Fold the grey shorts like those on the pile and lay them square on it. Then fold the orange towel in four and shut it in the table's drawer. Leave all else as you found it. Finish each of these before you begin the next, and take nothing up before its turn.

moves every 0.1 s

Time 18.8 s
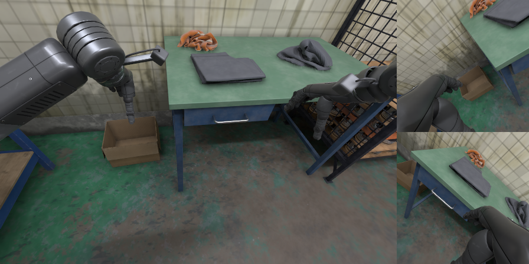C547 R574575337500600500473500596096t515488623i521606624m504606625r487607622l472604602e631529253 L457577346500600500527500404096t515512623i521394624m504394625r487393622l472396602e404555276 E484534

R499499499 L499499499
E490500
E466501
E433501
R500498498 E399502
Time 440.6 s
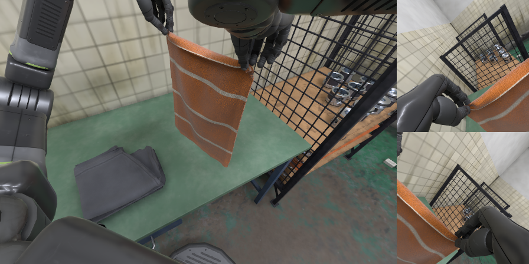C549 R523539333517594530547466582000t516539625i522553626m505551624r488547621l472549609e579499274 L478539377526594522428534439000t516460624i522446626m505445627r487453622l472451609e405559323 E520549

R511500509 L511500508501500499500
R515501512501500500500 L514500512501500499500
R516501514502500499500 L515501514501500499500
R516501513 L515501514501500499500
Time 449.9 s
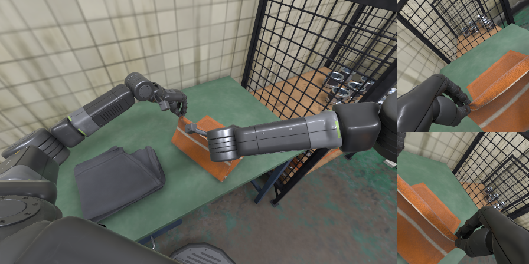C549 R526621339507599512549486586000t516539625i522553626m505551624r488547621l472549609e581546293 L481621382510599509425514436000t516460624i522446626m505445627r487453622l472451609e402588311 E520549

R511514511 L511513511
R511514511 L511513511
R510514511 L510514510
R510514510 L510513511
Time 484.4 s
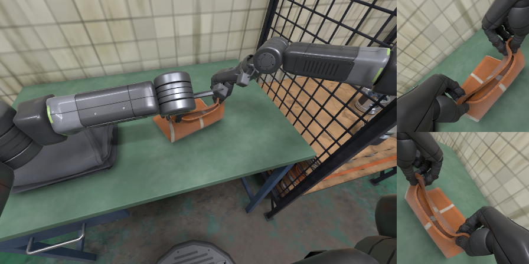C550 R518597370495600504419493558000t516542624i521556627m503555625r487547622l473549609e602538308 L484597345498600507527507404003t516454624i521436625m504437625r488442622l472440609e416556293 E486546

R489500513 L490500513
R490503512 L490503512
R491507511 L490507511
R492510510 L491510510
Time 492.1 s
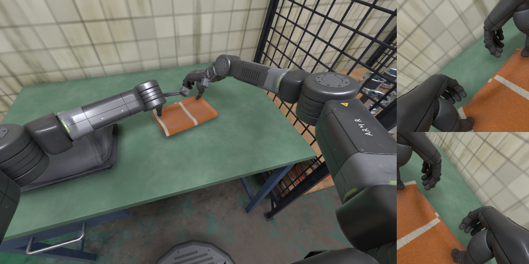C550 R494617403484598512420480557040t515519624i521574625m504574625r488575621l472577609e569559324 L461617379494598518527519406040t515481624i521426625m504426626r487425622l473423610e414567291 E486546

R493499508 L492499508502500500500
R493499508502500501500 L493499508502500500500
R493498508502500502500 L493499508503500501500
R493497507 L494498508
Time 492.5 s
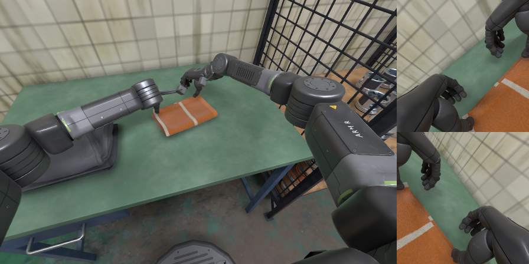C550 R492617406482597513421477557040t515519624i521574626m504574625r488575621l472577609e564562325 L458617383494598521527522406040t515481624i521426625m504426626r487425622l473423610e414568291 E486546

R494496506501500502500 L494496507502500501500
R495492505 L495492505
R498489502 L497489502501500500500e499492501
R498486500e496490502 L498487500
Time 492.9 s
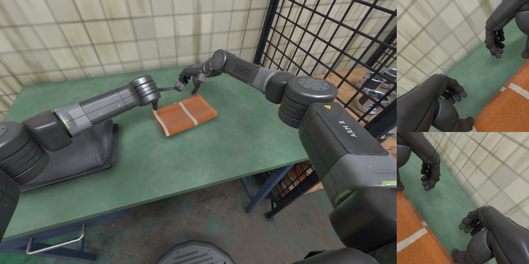C550 R490614409480597514421476556040t515519624i521574626m504574625r488575621l472577609e560562325 L456614385493597523527524407040t515481624i521426625m504426626r487425622l473423610e414566291 E486546

R499487499e498490501 L499487500
R499486499 L499487500
R499487499 L499487500
R500487499 L499487499
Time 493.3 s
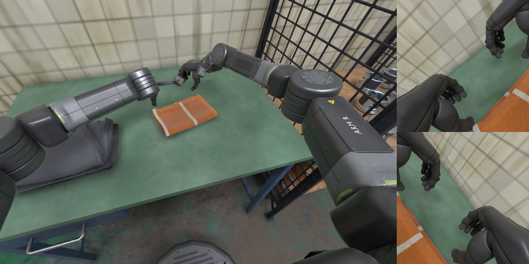C550 R489609409480597514421476557040t515519624i521574626m504574625r488575621l472577609e560558325 L456609386493597523527524407040t515481624i521426625m504426626r487425622l473423610e414564291 E486546

R499487499 L499487499
R500486499 L500486499
R500487499 L500487499
R500489498 L500489499
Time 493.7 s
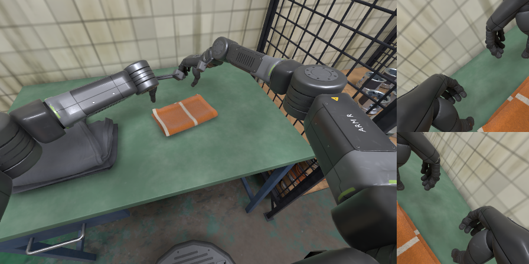C550 R489605409480597514421476556040t515519624i521574626m504574625r488575621l472577609e561556326 L456605386493597523527524407040t515481624i521426625m504426626r487425622l473423610e413561291 E486546

R499492498 L499493499
L499495499
hold
R500498499
hold
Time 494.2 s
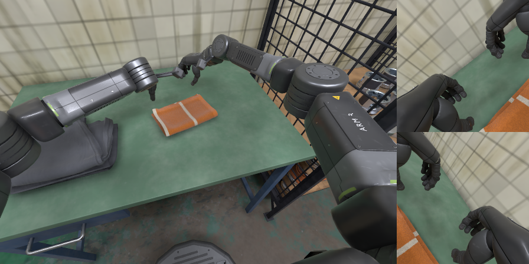C550 R489603409480597514421476556040t515519624i521574626m504574625r488575621l472577609e561555326 L456603386493597523527524407040t515481624i521426625m504426626r487425622l473423610e413560291 E486546

hold
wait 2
B499500501
B492496507
B479490518
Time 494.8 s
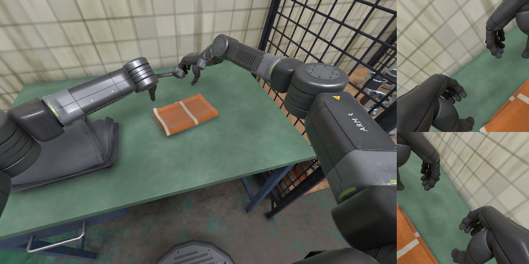C551 R490604409480597513421476557040t515519624i521574625m504574625r488575621l472577609e562555325 L456604385493597522527523407040t515481624i521426625m504426626r487425622l473423610e414560292 E486546

B465483531
B454477540
B450474544
B450474544
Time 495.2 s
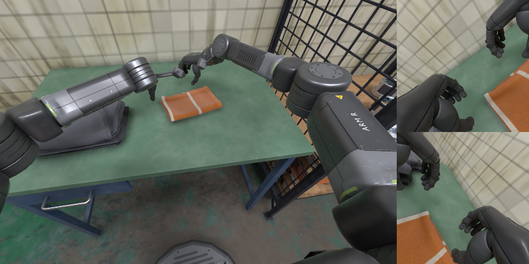C550 R490602409480597514421475556040t515519624i521574626m504574625r488575621l472577609e562554327 L456602386493597523527524407040t515481624i521426625m504426626r487425622l473423610e412560296 E486546

B458479538
B469485528
B484492516
hold
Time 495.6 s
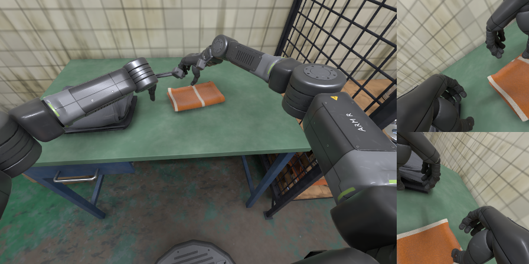C550 R489603410480597514421475556040t515519624i521574626m504574625r488575621l472577609e559556327 L455603387493597523527524407040t515481624i521426625m504426626r487425622l473423610e412561293 E486546

hold
hold
hold
hold
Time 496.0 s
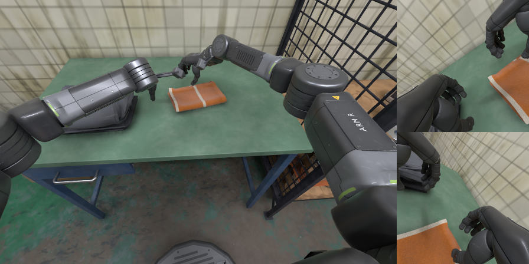C551 R489604409480597514421476557040t515519624i521574626m504574625r488575621l472577609e561555325 L456603386493597523527524407040t515481624i521426625m504426626r487425622l473423610e414561291 E486546

R501496496
hold
hold
hold
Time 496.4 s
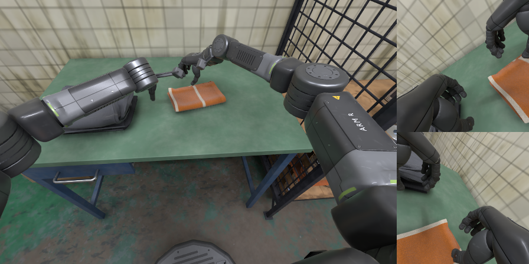C550 R489603410480597514421476556040t515519624i521574626m504574625r488575621l472577609e561555326 L456603386493597523527524407040t515481624i521426625m504426626r487425622l473423610e413561292 E486546

hold
E503500
E521504
E551511
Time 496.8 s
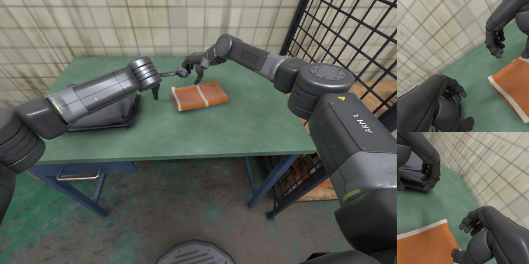C551 R493603410480597514422476558040t515519624i521574626m504574625r488575621l472577609e563555325 L459603387494597523526524406040t515481624i521426625m504426626r487425622l473423610e414560293 E487546

E585518
E611524
E620526
E611524
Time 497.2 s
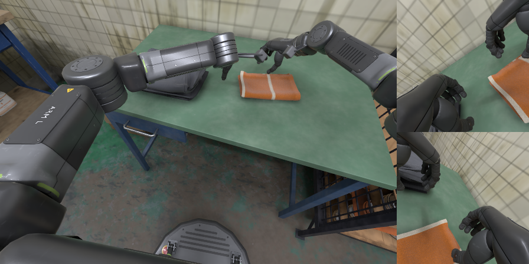C556 R572601395488597522456476586040t515519624i521574626m504574625r488575621l472577609e598553288 L532601390504597523482524405040t515481624i521426625m504426626r487425622l473423610e451559325 E513552

E582517
hold
hold
hold
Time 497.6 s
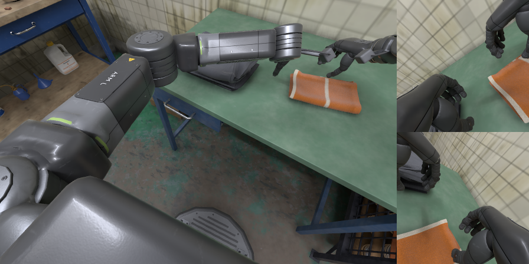C558 R606601376493597524475476594040t515519624i521574626m504574625r488575621l472577609e608552266 L565601380509597522461524411040t515481624i521426625m504426626r487425622l473423610e472558334 E526554

hold
hold
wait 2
L495497494t500499500i500501500m500501500r500502500l500502500
L490494488501501499500t501493499i500504499m500502499
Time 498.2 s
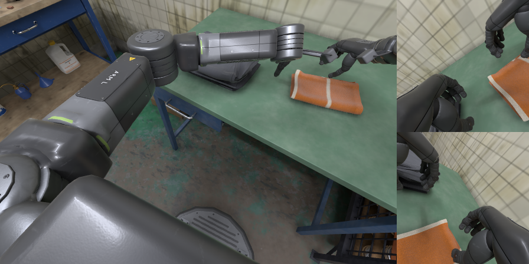C558 R607601376493597524476476594040t515519624i521574626m504574625r488575621l472577609e608552266 L565600378509597522461524411039t515481624i521426625m504426626r487426622l473424610e472558335 E526554

L483491481502501499500t500498500i500502500m500502500l500501500
L478490475502501499500t500495500i500503500m500502500
L474490472502501499500t500490498i500505499m500504499
L472490473502502499500t500501500i500499500m500499500e472497505
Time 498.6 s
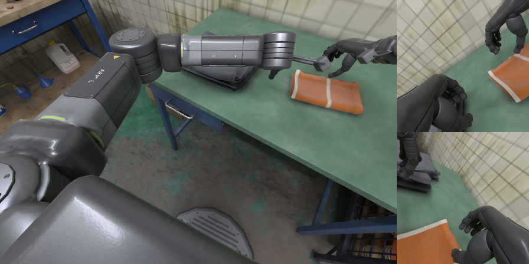C558 R607601376493597524476475594040t515519624i521574626m504574625r488575621l472577609e608552266 L556597369512596525460528413027t515472623i521431625m504430625r487427622l473425610e462558337 E526554

L471492475503502499500m500499500e471496504
L470493476503502499500e471497503
L469494477502502499500e471500502
L468495479502502498500e471500500
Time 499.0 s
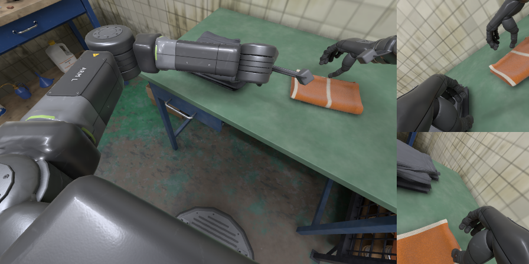C558 R607601376493597524476476594040t515519624i521574626m504574625r488575621l472577609e608552266 L545594359514595529458532415035t515478624i521428625m504428625r487427622l473425610e450557338 E526554

L467495481503502498500
L466497482503502499500
L464499484503502499500
L463500487504502498500
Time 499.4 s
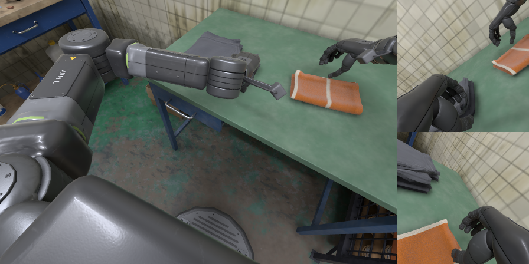C558 R607601376494597524476476594040t515519624i521574626m504574625r488575621l472577609e608553266 L533593353517593532457537418035t515478624i521427625m504428625r487427622l473425610e437558337 E526554

L462501491506502496500
L462503495508502496500e457505487
L462505498508501496500e455503485
L463506500507501496500e455502482
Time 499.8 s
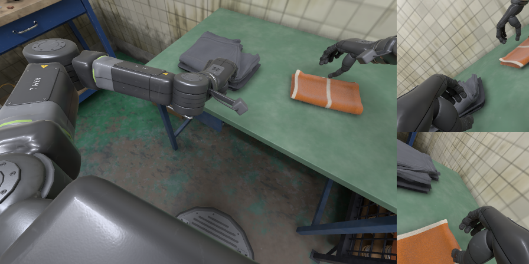C558 R607601376494597524476476594040t515519624i521574625m504574625r488575621l472577609e608553266 L516595352524588542457548423035t515478624i521427625m504428625r487427622l473425610e419560332 E526554

L463508502507501496500
L463509504507502496500
L463510504507502496500
L464510505506502496500
